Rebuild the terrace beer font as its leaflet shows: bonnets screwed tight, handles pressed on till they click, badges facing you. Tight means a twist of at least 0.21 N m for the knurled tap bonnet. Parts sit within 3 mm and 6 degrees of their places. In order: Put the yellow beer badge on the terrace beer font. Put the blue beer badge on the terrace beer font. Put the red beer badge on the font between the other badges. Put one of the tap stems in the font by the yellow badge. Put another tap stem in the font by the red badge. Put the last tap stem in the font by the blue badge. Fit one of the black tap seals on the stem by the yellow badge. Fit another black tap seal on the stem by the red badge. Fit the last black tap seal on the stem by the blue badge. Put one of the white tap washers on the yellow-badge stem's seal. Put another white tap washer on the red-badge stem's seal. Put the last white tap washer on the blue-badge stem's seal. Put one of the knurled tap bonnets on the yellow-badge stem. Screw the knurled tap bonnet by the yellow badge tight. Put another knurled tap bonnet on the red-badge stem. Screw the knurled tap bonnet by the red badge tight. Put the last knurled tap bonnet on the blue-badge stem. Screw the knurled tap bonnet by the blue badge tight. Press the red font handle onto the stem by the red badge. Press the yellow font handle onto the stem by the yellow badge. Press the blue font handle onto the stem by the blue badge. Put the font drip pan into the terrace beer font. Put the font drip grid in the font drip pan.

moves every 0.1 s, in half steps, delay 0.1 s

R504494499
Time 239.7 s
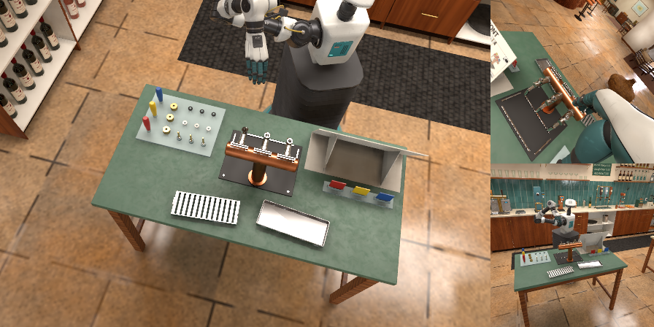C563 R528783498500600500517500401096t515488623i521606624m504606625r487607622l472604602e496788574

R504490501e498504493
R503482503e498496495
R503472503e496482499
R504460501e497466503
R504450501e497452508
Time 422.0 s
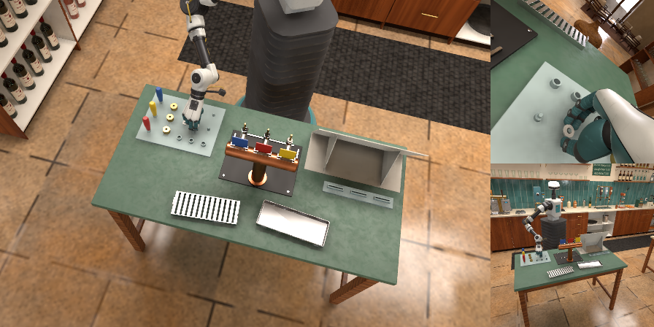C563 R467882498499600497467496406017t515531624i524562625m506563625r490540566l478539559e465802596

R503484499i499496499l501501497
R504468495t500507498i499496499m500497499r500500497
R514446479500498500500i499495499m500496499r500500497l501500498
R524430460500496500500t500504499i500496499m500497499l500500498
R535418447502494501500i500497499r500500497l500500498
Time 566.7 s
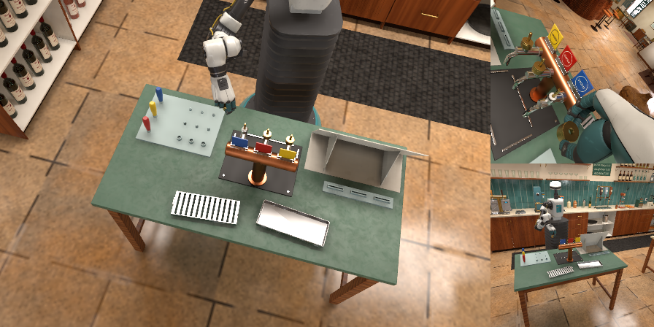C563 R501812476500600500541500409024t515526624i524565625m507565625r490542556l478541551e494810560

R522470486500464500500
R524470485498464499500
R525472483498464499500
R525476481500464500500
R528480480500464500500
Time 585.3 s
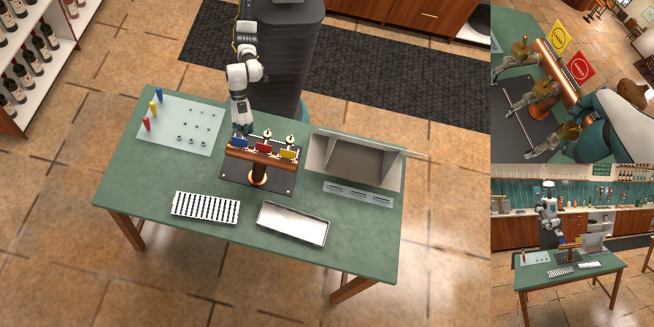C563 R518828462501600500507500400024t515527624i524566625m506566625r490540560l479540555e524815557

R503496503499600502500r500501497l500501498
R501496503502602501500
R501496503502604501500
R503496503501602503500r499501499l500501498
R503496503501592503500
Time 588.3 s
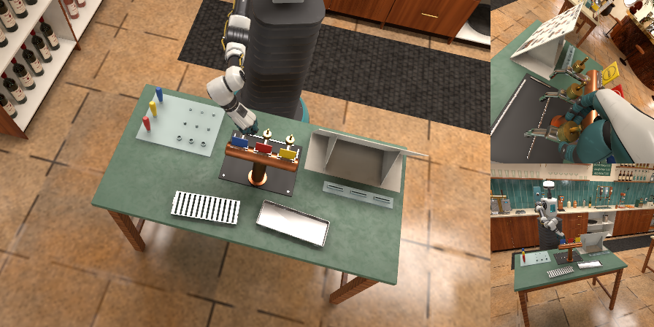C563 R518828462500600500595500469034t515523624i524571626m506571625r490540566l479540559e509792541

hold
hold
hold
hold
hold
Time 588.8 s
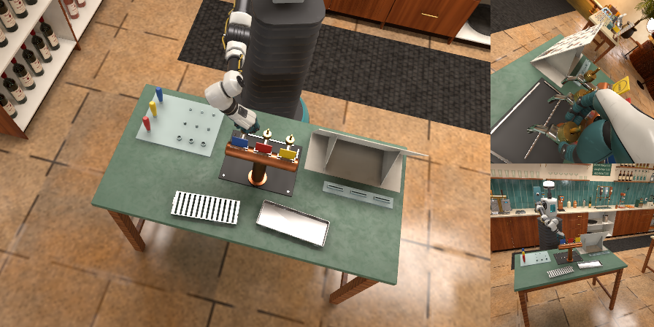C563 R518828462500600500598500480034t515523624i524571626m506571625r490540566l478539559e510790540

R502496501
hold
R501496503
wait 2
R501496503500502500500t500505500i500493500m500495500
R503496503500506500500
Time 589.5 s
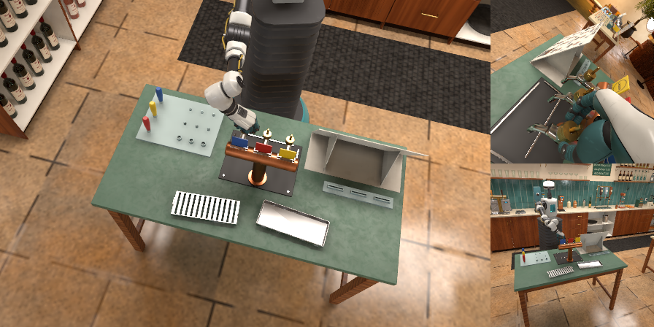C563 R518828462500600500598500480032t515523624i524570626m506570625r490540566l478539559e510789540

R503496503500508500500i500493500m500495500
R501498503500512500500t500499500i499499499m500495500
R501498503500530500500t500504499i499496499m500498499
R501498504500552500500t501511498i499493498m500496498r500500498l501501498
R501498504499576502500t502518496i499490498m500494497r500500497
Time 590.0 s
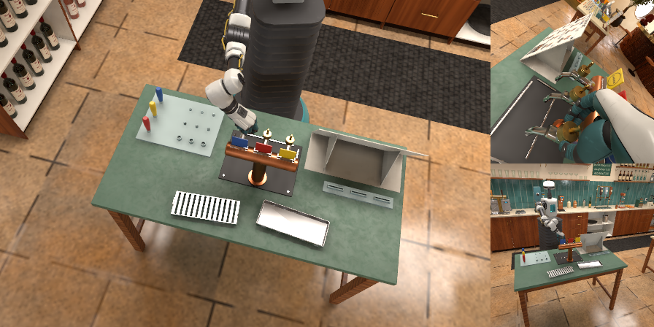C563 R518828462500600500591500458026t514525624i524566626m506566625r490540566l479539559e509798544

R501498503499594502500t503518495i498489497m500493497l501501497
R503498503498602499500t503517495i498488497m500491497r500500497
R501498503498600499500r500500497l500500498
R501496503500602500500l500500498
R503498503502602501500m499491497r500500497l500500498
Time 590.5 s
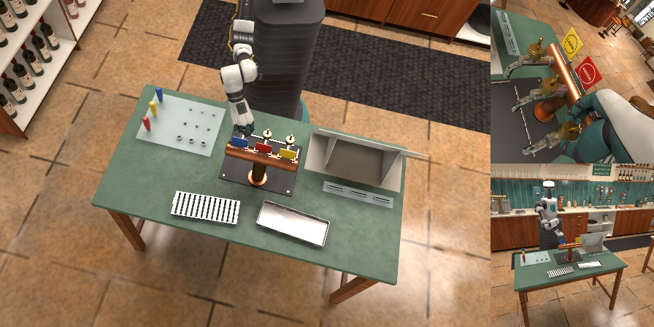C563 R518828462501600500525500403024t515527624i525565626m507566625r490540561l479540555e518814555

R503498503501602503500
R503498503501600503500r500501497l500501498
R501496503501600503500
R501498503501602503500
R503498503501604503500m500492497r500501498l500501498
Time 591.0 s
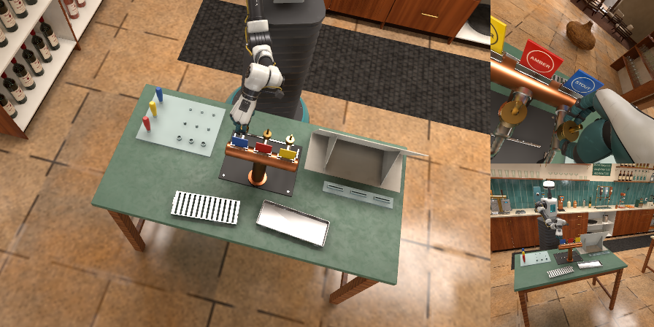C563 R518828462501600500446500416024t515527624i525565626m506565625r490541558l478541553e533813556

R503496503500600500500
R501496503500584500500
R501496503499566502500r499501499
R503496503499538502500
hold
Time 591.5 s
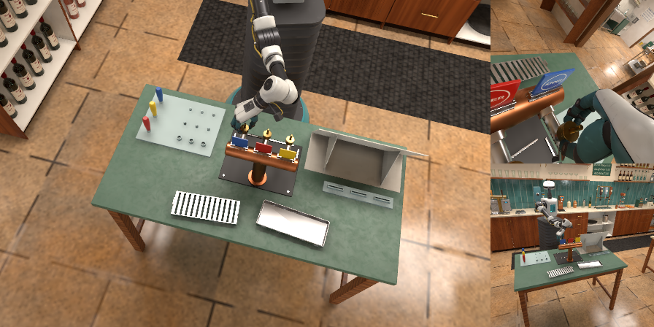C563 R518828462499600499403499477024t515526624i525565626m506565625r490542556l478542551e540799546

hold
hold
hold
R501496503500496500500t502514497i498492498m500495498
R501496503500490500500t501505499i499497499m500498499
R501496503500470500500t500499500i500501500m500501500
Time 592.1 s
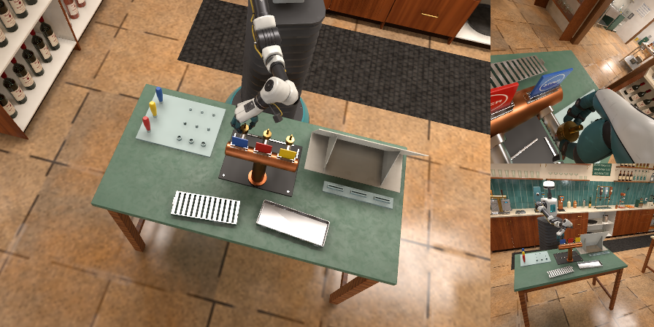C563 R518828462500600500403499474024t516526624i525565626m506565625r490542556l478542551e540799547

R503496503500448500500t500497500i500503500m500503500
R503498503500424500500t499495500i500505500m500505500
R501498503500408500500
R501496503500400500500t500499500
R501496503500396500500t500501500i500503500r500498503l500500502
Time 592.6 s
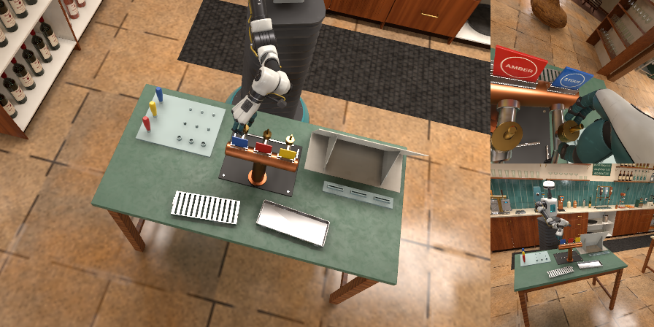C563 R518828462500600500435500424034t515521624i525570626m506570625r490542556l478542551e537809554

R499496502500396500500i499502499r500498506l501498505
R499496502500396500500i499501499r500498506l500499503
R501496503500396500500r500500503l501498505
R503498503500398500500i500499500r500500502l500499504
R501496503501398498500r500500502
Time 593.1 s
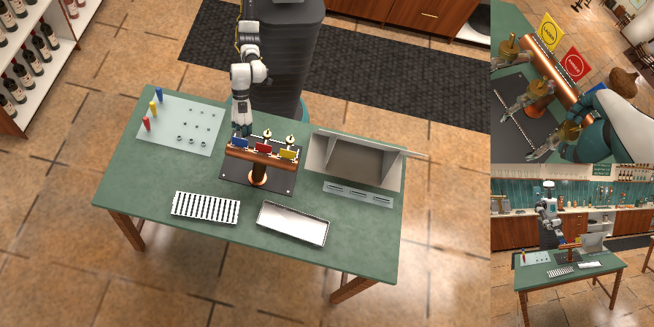C563 R518828462499600500531500405034t515522624i524572625m506571625r490540562l478539557e518813555

R501496503501398498500
R501494503501398498500r500500502l501500501
R501494503501400498500r500500502
R501494503501414498500
R503494503501432498500
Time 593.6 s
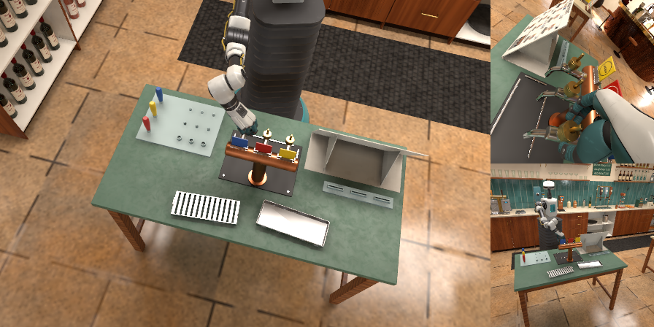C563 R518828461500600500593500464034t515522624i524571625m506571625r490540565l479539559e509796543

R502496505500462500500r500500501
R502494505500486500500
hold
hold
R501498503500504500500t500505500i500495500m500495500
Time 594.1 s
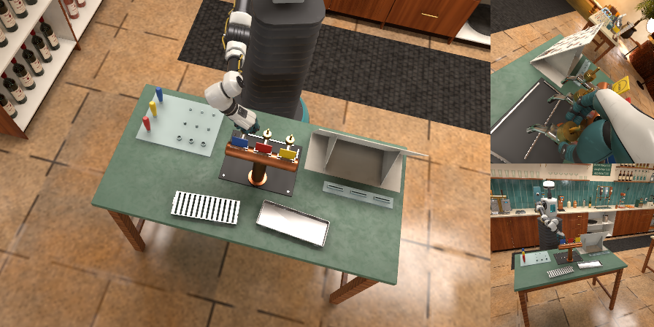C563 R518828462500600500598500480034t515522624i524571625m506571625r490540566l479539559e510789540

R501498503500506500500
R501498503500508500500t500505500i500495500m500495500
R503496503500512500500t500499500m500499500
R501496503499530502500t500506499m500497499r500500499
R501498503499552502500t501513497i499495499m500495498r500500497l500500498
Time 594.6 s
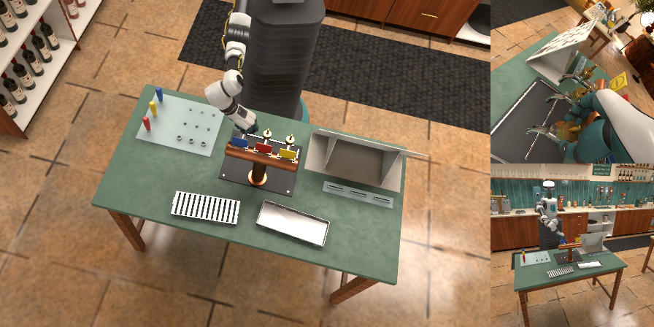C563 R518828461500600500595500468027t515524625i524567626m506567625r490540566l479539559e509794542

R501498504500576500500t502519495i498492498m500492497
R502498505500594500500r500500497l501500497
R503496503500600500500t503517495i498490497m500491497r500500497
R503496503500602500500i499490497l501501498
R504498501500602500500r500500497l500500498
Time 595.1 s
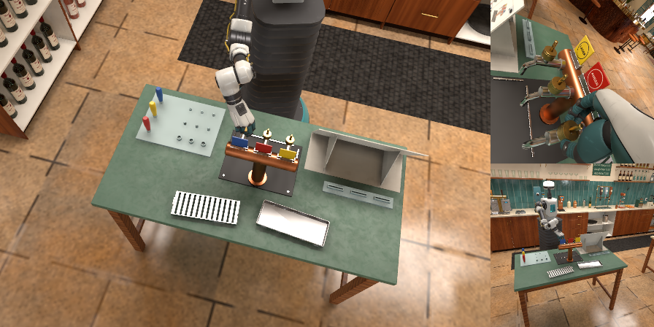C563 R518828462500600500542500409024t514527624i524567625m507566625r490540562l479539556e515812554

R503496503499602502500l500500498
R503496503499602502500r500501497l500500498
R504498501501600503500
R504496501501600503500m499491497r500501498l500501498
R504496501501604503500
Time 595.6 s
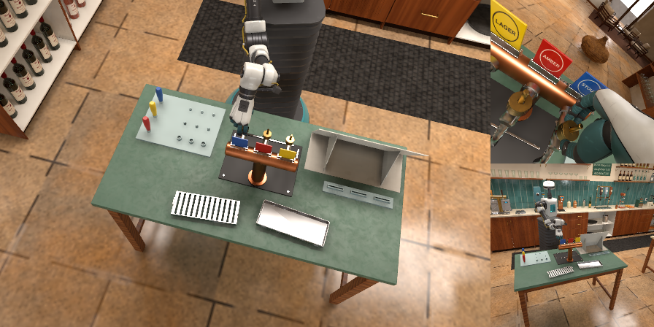C563 R518828462501600500454500411024t515527624i524567625m507566625r490541558l478540553e533813556

R504496501502602501500r500501498l500501498
R501496503502598501500
R501496503499586502500
R501496503499566502500t504518495m500492497r500502499l500501499
R501496503502540501500
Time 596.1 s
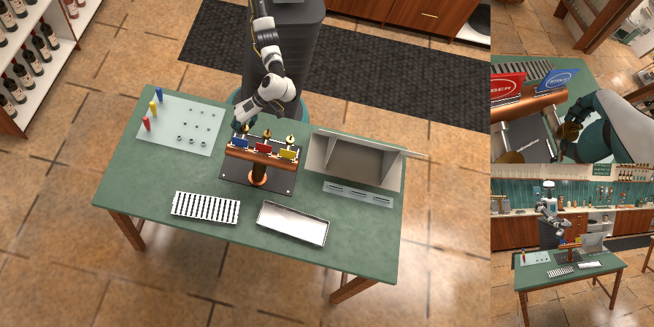C563 R518828462500600499404500471024t515526624i524566625m506565625r490542556l478541551e540800547

hold
R501496503500502500500
hold
hold
R502496501500496500500t502514496i499493498m500495498
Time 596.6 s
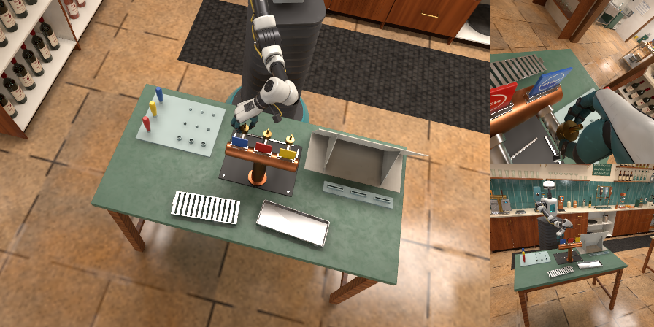C563 R518828462500600500403500478024t516526624i524566625m506565625r490543556l478542551e540798546

R502496501500490500500t500505499i500498499m500498499
R502496501500470500500t500499500i500501500m500501500
R502496501500448500500t500497500i500503500m500503500
R501498503500424500500t500496500i500504500m500504500
R502498505500406500500
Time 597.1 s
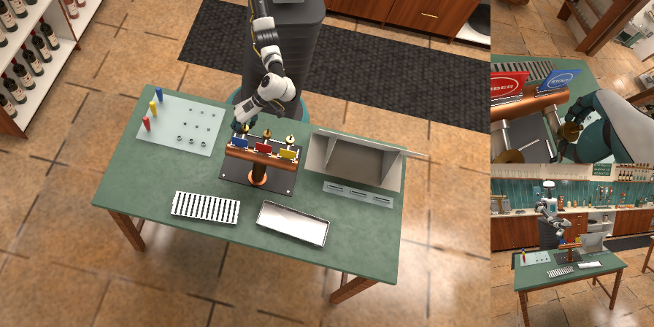C563 R518828461500600500412501452029t516524624i524568625m506568625r490543556l478542551e539803549

R502496505499398502500t500499500m500503500r500499501l500500501
R501496503497396501500t499500500r500498504l500498504
R501496503498398499500l501497504
R501496503500398500500r500498507l501499503
R501496503500396500500l501498503
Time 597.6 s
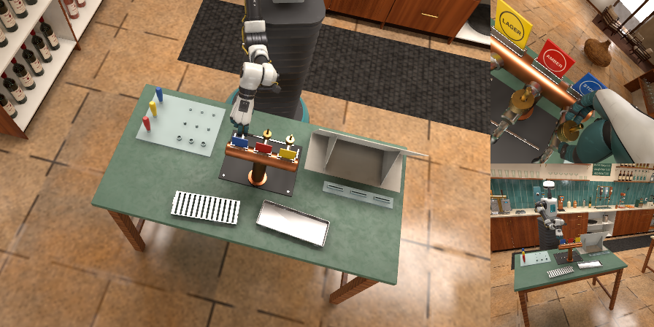C563 R518828462499600500494500400034t515522624i524571625m506571625r490541560l478539554e526815557

R501496503501396498500i499501500l501499503
R501496503501398498500r500500502
R503496503503396499500r500500502l500500502
R503496503503398499500
R501496503501400498500
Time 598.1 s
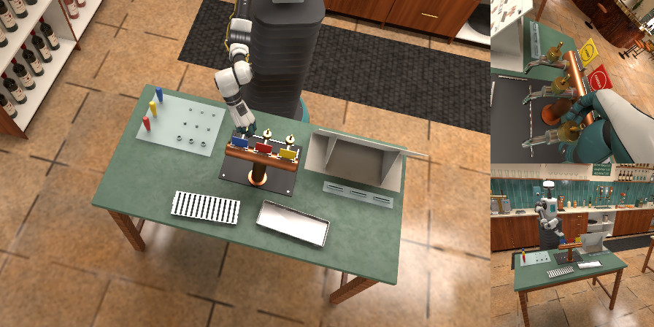C563 R518828462499600500576501435034t515522624i523572625m506571625r491540565l479538558e510805549

R501496503501412498500l500500501
R503494503501434498500
R502494505500462500500l500501501
R502494505500486500500
hold
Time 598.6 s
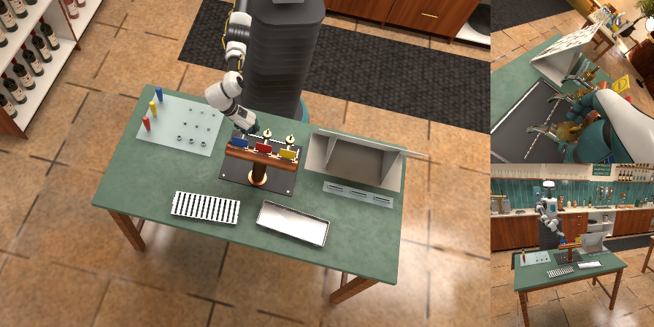C563 R518828462500600500598500480034t515522624i523572625m506571625r491540566l478539559e510790540

hold
R501498503500504500500t500505500i500496500m500495500
R501498503500506500500
R501496503500508500500t500505500
R503496503500512500500t500499500i500496500m501500500
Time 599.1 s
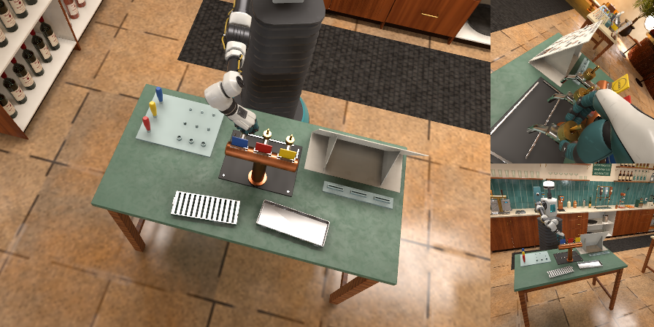C563 R518828462500600500597500477028t515525625i523568625m506568625r491540566l478539559e509791540

R503496503499530502500t500499500
R501496503499552502500t501505499i500499500m500498499
R501498504500576500500t501513497i500498499m499494498r500501498l501500498
R501498504500594500500t501515497i499496499m499493498r500500497
R503498503498600499500t501514496i499493498m500492497l501500497
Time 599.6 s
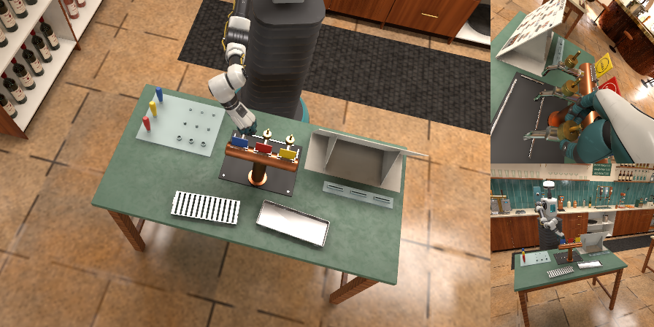C563 R517828462500600501572501431025t514528624i524568625m506567625r491540564l479539558e510806550

R504498501498602499500t502514496i499492498m500491497r499500497
R504496501500602500500t502515496i499492498r499500497l500500498
R504496501502602501500l500500498
R502498501501600503500r500500497l500500498
R502498501499602502500
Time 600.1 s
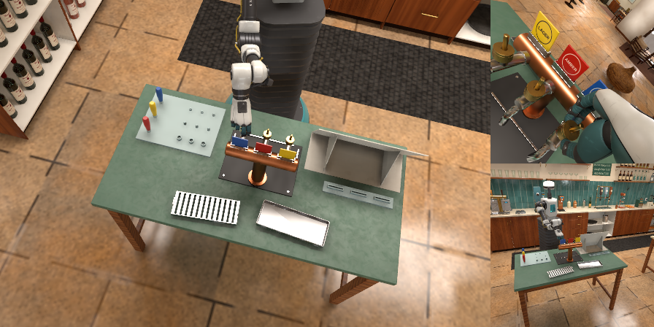C563 R518828462501600500489500401024t514527624i524566625m506567625r490540560l479540555e526815557

R501496503499602502500r500501497l500501498
R502496501501604503500
R502498501501602503500
R501496503501598503500t503516496r500501499l500501498
R501496503502584501500
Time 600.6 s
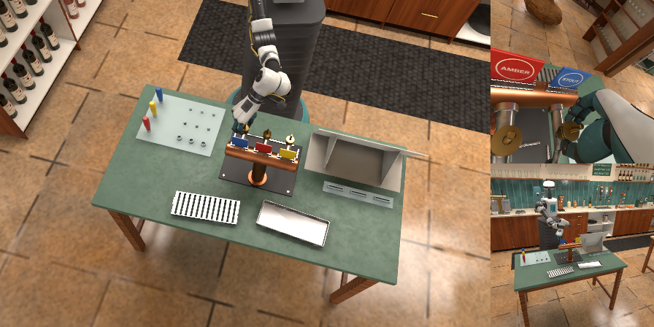C563 R518828462500600500414500449024t514527624i524566625m506566625r490541557l478541552e539806551

R501496503500566500500
R501496503499538502500r500501499
R501496503499514502500
hold
hold
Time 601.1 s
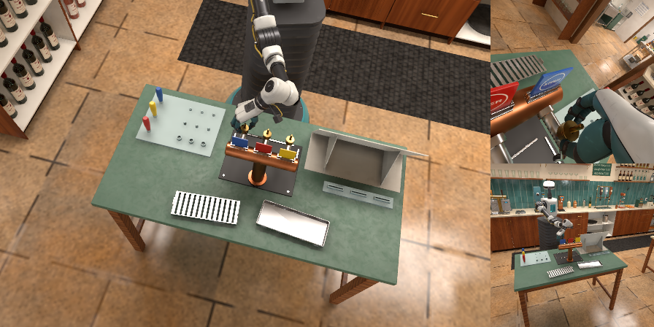C563 R518828462499600500402499478024t515527624i524566625m506566625r490542556l478541551e540798546

R501496503500496500500t502512497i499495499m500495498r500501500
R501496503500490500500t500504499i500498499m500498499
R501496503500470500500t500499500i500501500m500501500r500499500
R501496503500448500500t500497500i500503500m500503500r500499500
R501498503500422500500t500497500i500504500m500504500
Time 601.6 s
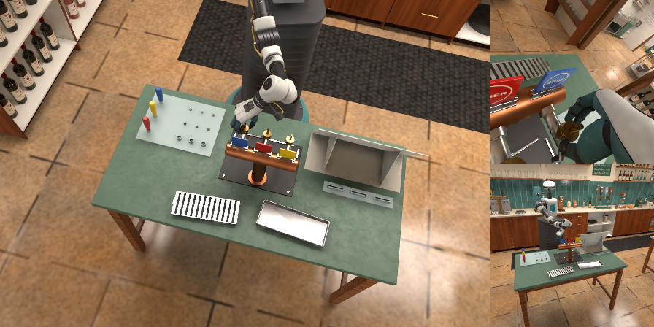C563 R518828462500600500409500458028t515525624i524568625m506568625r490542556l478541551e539803549

R501498503500406500500
R501496503500400500500i500501500
R501496503500398500500t500499500r500500503l500500503
R501496503500398500500i500500501r500499504l500499503
R504496501500396500500i500501500m500501500r500499508l501498506
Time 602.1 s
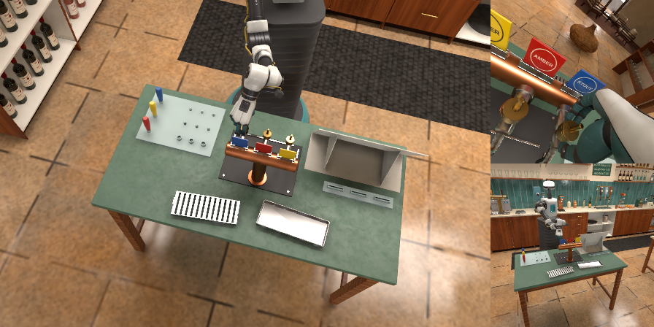C563 R518828462500600500476500403033t515523624i524570625m506571625r490541559l478541553e529814557

R504496501500398500500l501499504
R503498503501398498500l500500503
R501496503501398498500r500500502l500500502
R501496503501398498500
R501496503501396498500r500500501
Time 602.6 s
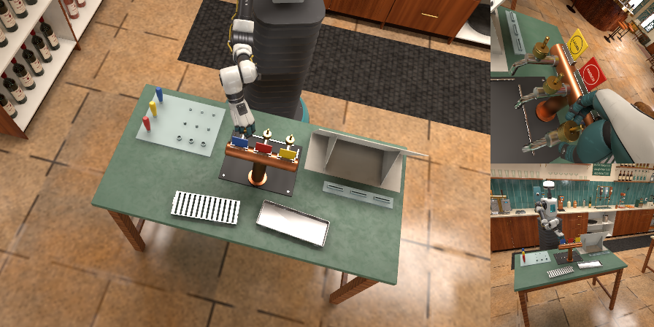C563 R518829462499600500563501422034t515522624i524571625m506572625r490540565l478540558e512809552

R501496503501398498500l500500501
R503494503501416498500
R502494505501434498500
R502494505501462498500
R502494505l501499501
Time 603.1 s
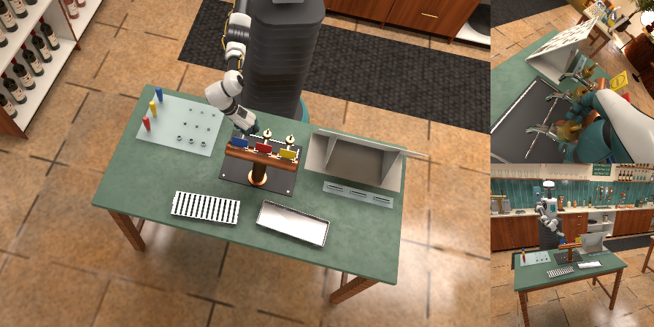C563 R518828462500600500598500479034t515522624i524571625m506572625r490541566l478540559e509790540

R502496505500498500500
hold
Rt500505500i500496500m500496500
R501496503500504500500
R501496503499506502500m500496500
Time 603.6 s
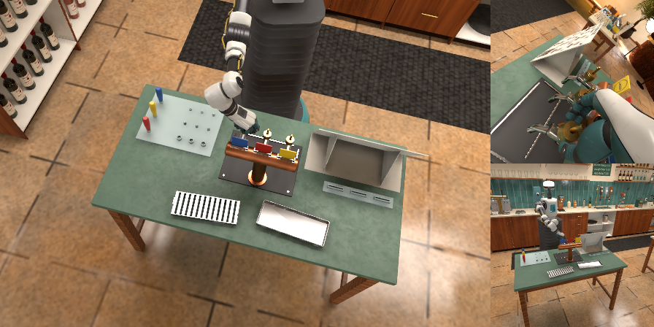C563 R518828462500600500598500480029t515525624i524569625m506569625r490541566l479539560e509790540

R501496503499508502500t500499500i500496500m500496500
R503496503500512500500m500501500
R501498503500530500500t500502500i499501500m500499500
R501498503500552500500t501509498i499499499m500497498r500500499l500501499
R501498503500576500500t501515497i499496499m500494498r500500497l500500497
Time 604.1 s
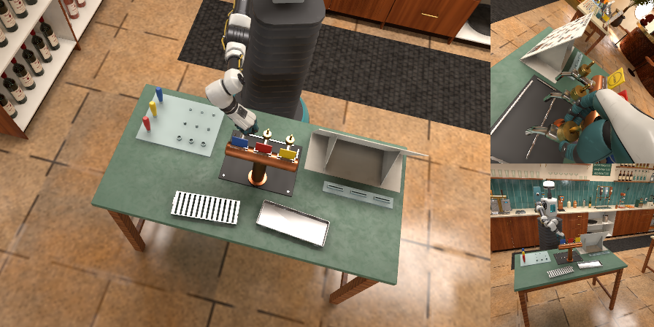C563 R518828462500600500591500458027t515526624i524568625m506568625r490540566l479539560e509798545

R503496503500592500500t501513497i499494499l501500497
R503496503500600500500i499493498r500500497l501500497
R503496503500602500500t502513497i499492498m499494498r500500497l501501497
R504496501499602502500t503515496m499493498
R504496501499602502500t503516496i499492498m499492498r500500497l500500498
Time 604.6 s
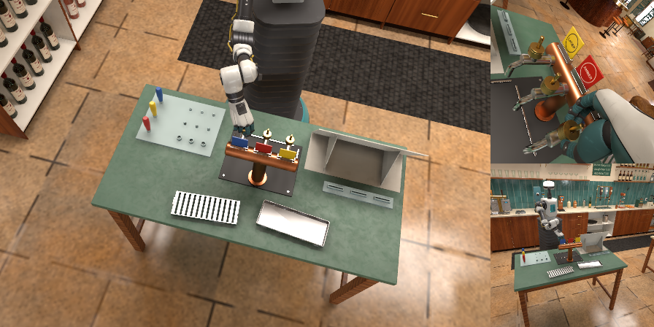C563 R518829462500600500526500403025t514527624i524567625m506567625r491540561l479540555e518814556

R504496501499604502500r500500497l500500498
R502496501499602502500l500500498
R502496501502602501500
R502496501502602501500r499501498l500501498
R502496501501602503500
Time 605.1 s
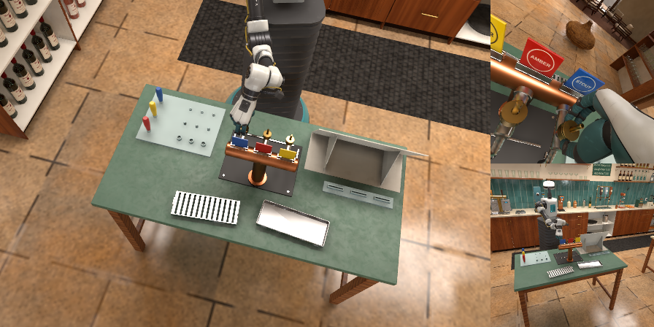C563 R518829462501600500438501421024t515527624i524567625m506566625r490540558l479540552e535811555

R501496503501600503500
R501496503501586503500
R501496503501566503500m500494497r500502499l500501499
R501496503500538500500
R501496503500516500500
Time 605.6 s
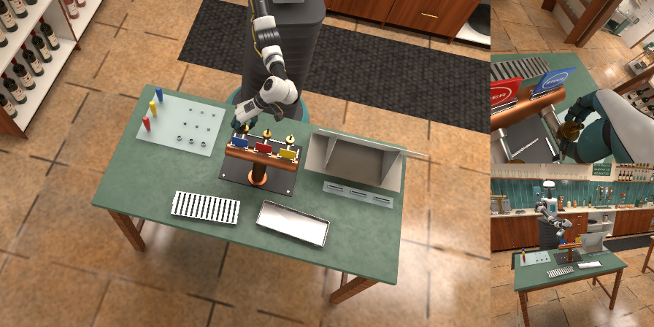C563 R518829462500600500403500475024t514527624i524567625m506566625r490542556l478541551e540800547

hold
hold
R501496503500496500500t502512497i499494499m500496499
R501496503500490500500t501504499i500498499m500498499
R501496503500470500500t500499500i500501500m500501500
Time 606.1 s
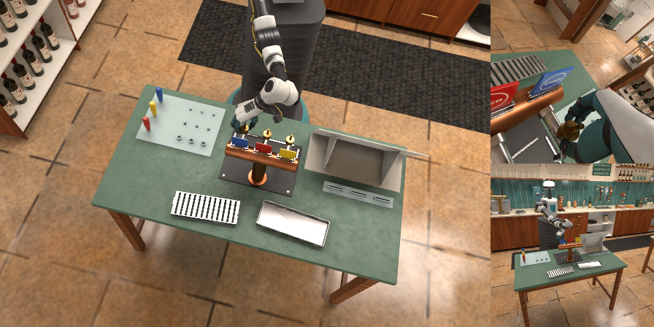C563 R518829462500600500403500475025t515527624i524567625m506566625r490543556l478542551e540799547

R501496503500448500500t500497500i500503500m500503500
R501496503500424500500t499497500i500504500m500504500
R501498503500406500500i500503500
R501498503499398502500i500501500m500501500
R501496503499398502500t500498500r500499502l500499502
